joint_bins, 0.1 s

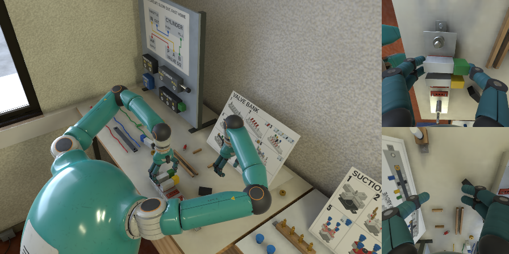R joints 111 75 -60 102 -77 103 69, 504 -241 127, 0 0 -100, -97 25 0, 59, tips 0 -38 137, 12 37 138, -12 38 138. L joints 129 41 -79 118 -75 83 89, 352 -22 68, 0 -1 -100, 97 -26 0, 79, tips 0 50 146, 12 -46 146, -12 -46 146. Torso joints 378. Base. Camera -302 -701 1048, 61 50 -61, 64 -77 1

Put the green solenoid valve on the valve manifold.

128 128 128 128 128 128 128 118 128 128 128 128 128 128 128 128 128 127 128 127 128 127 128 128 130 128 128 128 128 128 128 128 128 128 128 128 128 128
